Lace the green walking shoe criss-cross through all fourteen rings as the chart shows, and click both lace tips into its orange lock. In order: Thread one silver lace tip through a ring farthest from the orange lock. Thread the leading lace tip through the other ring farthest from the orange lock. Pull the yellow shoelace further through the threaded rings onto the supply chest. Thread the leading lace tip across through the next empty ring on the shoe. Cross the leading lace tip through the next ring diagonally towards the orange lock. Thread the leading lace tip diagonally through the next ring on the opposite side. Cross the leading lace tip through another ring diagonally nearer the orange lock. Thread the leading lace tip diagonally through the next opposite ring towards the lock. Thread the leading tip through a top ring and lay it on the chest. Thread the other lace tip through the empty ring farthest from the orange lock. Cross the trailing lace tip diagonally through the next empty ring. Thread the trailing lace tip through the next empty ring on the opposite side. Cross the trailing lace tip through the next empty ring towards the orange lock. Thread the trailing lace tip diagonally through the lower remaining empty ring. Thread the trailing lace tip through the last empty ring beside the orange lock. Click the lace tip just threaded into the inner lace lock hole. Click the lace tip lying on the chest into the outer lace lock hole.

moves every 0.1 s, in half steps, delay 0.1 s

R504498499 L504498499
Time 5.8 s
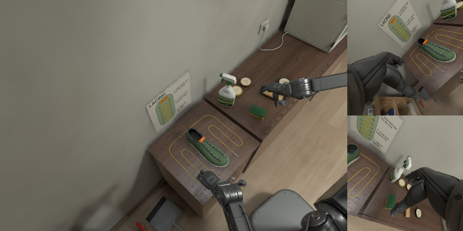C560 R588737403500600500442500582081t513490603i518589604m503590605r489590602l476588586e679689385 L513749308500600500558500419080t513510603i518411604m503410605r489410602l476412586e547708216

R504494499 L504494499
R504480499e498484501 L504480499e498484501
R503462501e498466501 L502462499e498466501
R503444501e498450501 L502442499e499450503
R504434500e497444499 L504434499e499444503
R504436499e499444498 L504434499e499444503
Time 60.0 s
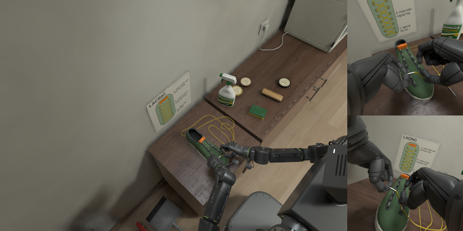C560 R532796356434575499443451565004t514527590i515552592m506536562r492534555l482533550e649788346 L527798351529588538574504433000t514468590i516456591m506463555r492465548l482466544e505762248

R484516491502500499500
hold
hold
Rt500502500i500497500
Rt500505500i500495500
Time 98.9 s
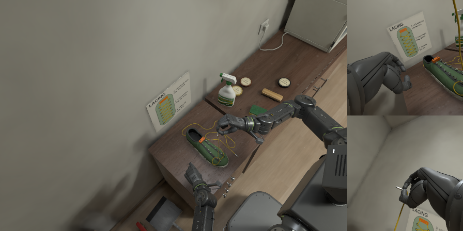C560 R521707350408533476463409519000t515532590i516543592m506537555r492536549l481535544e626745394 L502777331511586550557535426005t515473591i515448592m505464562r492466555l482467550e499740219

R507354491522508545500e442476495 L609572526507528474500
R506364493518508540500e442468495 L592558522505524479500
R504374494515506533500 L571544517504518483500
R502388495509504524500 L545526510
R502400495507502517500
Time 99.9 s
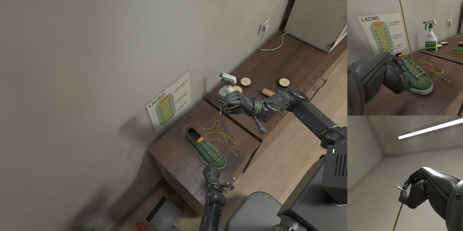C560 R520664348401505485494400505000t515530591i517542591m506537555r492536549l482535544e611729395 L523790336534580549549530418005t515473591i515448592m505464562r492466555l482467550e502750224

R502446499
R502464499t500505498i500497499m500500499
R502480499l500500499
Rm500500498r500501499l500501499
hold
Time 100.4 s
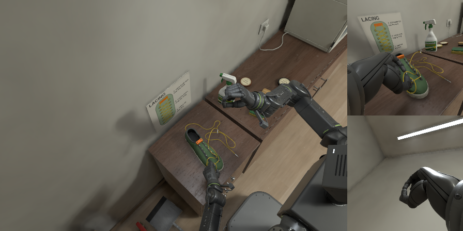C560 R520655348401505485494400505000t514532590i516541591m506537555r492535550l482534545e610719395 L523790336534580549549530418005t515473591i515448592m505464562r492466555l482467550e502750224

Rt501505498
Rt501503499i501499499
Rm500500501r500500501l500499501
Ri500498499m500500502r500499501
Ri500499499
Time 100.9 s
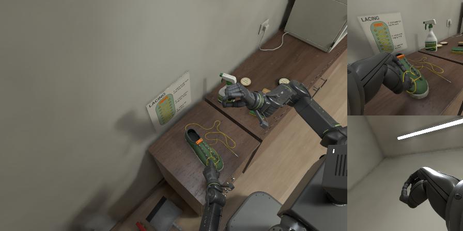C560 R520654348401505485495400505000t514533590i517542591m506537555r492536549l482535544e610719395 L523790336534580549549530418005t515473591i515448592m505464562r492466555l482467550e502750224

Rr500499501l500500501
R504502500t500502499
R506516509499504496500t500500499i500502500m500500502r500500502l501500501
R507538519494506490500t500496500i499507501m499500504r500499502l500500502
R509570533488510481500t500493501i498511501m499500505r500498503l500500503
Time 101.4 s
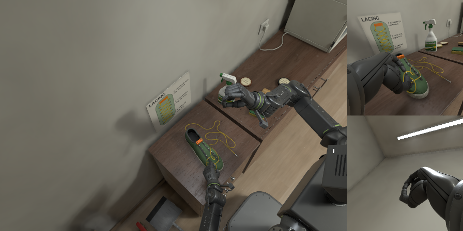C560 R520656349401506486494400505000t514533590i517543591m506537557r492534551l482534546e611720396 L523790336534580549549530418005t515473591i515448592m505464562r492466555l482467550e502750224

R510596548485512474500t500493501m500500504r500499503
R513614555481514469500t500496500m500500502e564536516
R513624560480516465500m500500501r500501502l501499502
R513628560480516465500
R511628560479516463500
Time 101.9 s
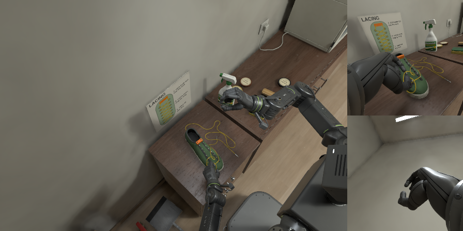C560 R522677359403523493476405518007t514526590i515553592m505537562r492534555l482533549e623728398 L523790336534580549549530418005t515473591i515448592m505464562r492466555l482467550e502750224

R511628560479516463500e565526507
R511628560479516463500
R511630560482516464500
R511630560482516464500
R511630560482518464500
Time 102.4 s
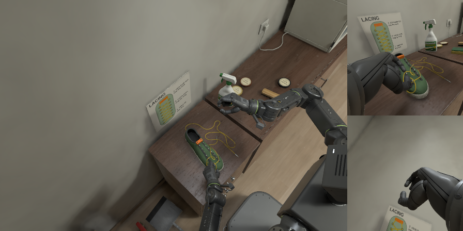C560 R524704372411545498457417535007t514526590i515553592m505537562r492534555l483533550e635734398 L523790336534580549549530418005t515473591i515448592m505464562r492466555l482467550e502750224

R510630558482518464500e537518496
R509630557482518464500e533516496
R508632555482518466500e526516494
R508632555482518466500e519518495
R508634553482518466500e512520493
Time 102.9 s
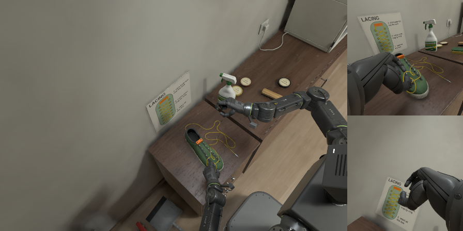C560 R526728383422563501446432550007t514526590i515553592m505537562r492534555l483533550e640738398 L523790336534580549549530418005t515473591i515448592m505464562r492466555l482467550e502750224

R508634553484518465500e506520493
R506634554485518467500e497520493
R506634554485516467500
R506634554485516467500
R507632551485516467500
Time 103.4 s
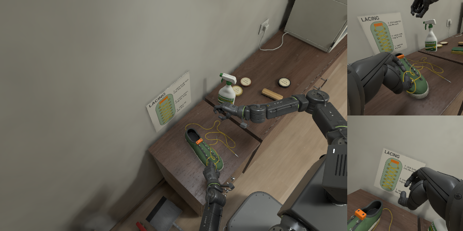C560 R527756394439579500439453564007t514526590i515553592m505537562r492534555l483533550e642742396 L523790336534580549549530418005t515473591i515448592m505464562r492466555l482467550e502750224

R506630549485518467500
R505626545485516467500
R501620540486514471500e462518491
R498616533487512473500
R495608526489510477500
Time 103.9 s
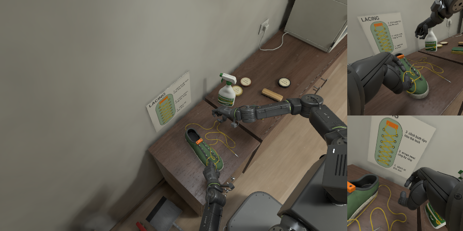C560 R528786405459591496438476575007t514526590i515553592m505537562r492534555l483533550e636747394 L523790336534580549549530418005t515473591i515448592m505464562r492466555l482467550e502750224

R495600519489508478500
R493594516489506478500
R492590514490504480500
R492586512491504482500
R493578509492504484500e451514480
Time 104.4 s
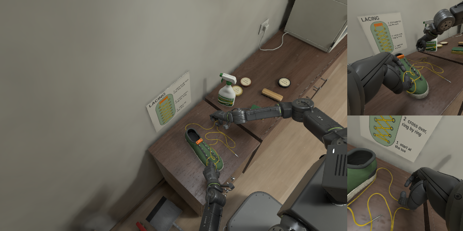C560 R527806409473596489440492579007t514526590i515553592m505537562r492534555l483533550e627752390 L523790336534580549549530418005t515473591i515448592m505464562r492466555l482467550e502750224

R492566507492504486500e454510481
R496542506e468504489
hold
hold
L502498499
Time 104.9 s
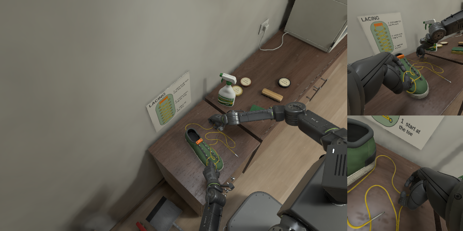C560 R526817410480597486441500581007t514526590i515553592m505537562r492534555l483533550e621753388 L523790336534580549549530418005t515473591i515448592m505464562r492466555l482467550e502750224

hold
hold
R500510500
R500520500
R500530500
R500534500
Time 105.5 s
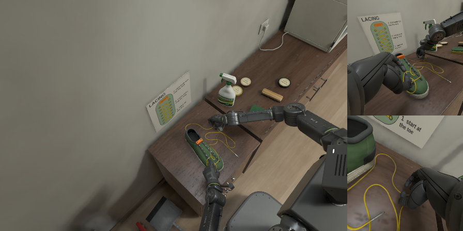C560 R526820410480597486441500581007t514526590i515553592m505537562r492534555l483533550e620754387 L523790336534580549549530418005t515473591i515448592m505464562r492466555l482467550e501750224

R500530500
R502524499
R502514499
hold
R502502499
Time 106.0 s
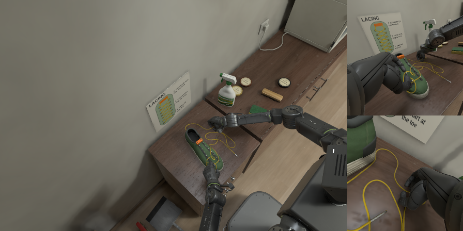C560 R526824410480597486441500581006t514526590i515553592m505537562r492534555l483533550e619756386 L523790336534580549549530418005t515473591i515448592m505464562r492466555l482467550e501750224

Rt500503500i500497500
Rt500505500i500495500
hold
Ri501495500
Ri501495500
Rt500502500
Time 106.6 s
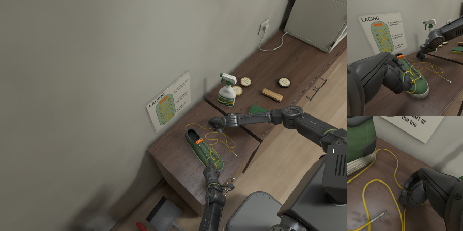C560 R526824410480597486441500581000t515531590i516548592m505537562r492534555l483533550e619756386 L523790336534580549549530418005t515473591i515448592m505464562r492466555l482467550e501750224

Ri500495500
Rt500503501i500496500
Rt500503500i500496499
Rt500503501i501496499
Rt500504500i501495498
hold
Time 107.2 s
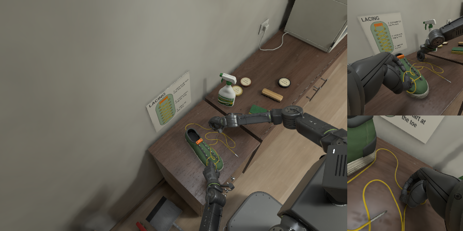C560 R526824410480597486441500581000t515533591i516543592m505537562r492534555l483533550e619756386 L523790336534580549549530418005t515473591i515448592m505464562r492466555l482467550e501750224

R502502499t500502499i500497498
Rt500504497i501494496m500500498r500500498l500500498
R502500499m500500497
R504490500r500500497
R508474503m500500497l500500498
R520450512t500505498r500500498
R530432521t500504498i501496497m500500497r499500498l500500498
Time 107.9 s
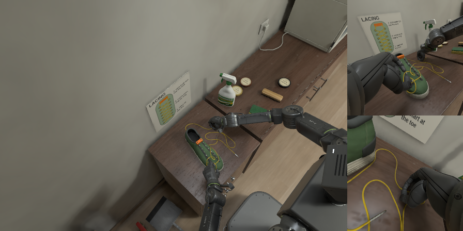C560 R526822411480597486441500581000t515533590i516542592m505537558r492534552l482533548e621755387 L523790336534580549549529418005t515473591i515448592m505464562r492466555l482467550e501750224

R538420526t500503499i500497498
R539412528m500500499r500501499l500501499e548454535
R534408521501500502500e543454533
R526404516501500504500t500504498i501496497e537454529
R517402506504500505500i501495497r500501499l500500499
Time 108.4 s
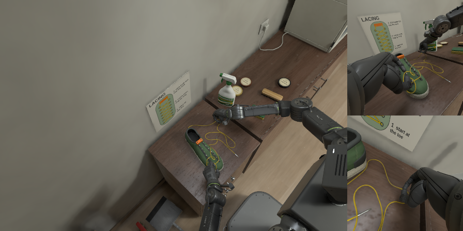C560 R533806416480597487441499581000t515533591i516543592m505537556r492534550l482534546e630747393 L523790336534580549549530418005t515473591i515448592m505464562r492466555l482467550e501750224

R511398502504500505500t500505498m500500499
R508398499505500507500r499501498
R506398500505500507500m500500498l500501499
R506400500505500507500
R506398500505500507500
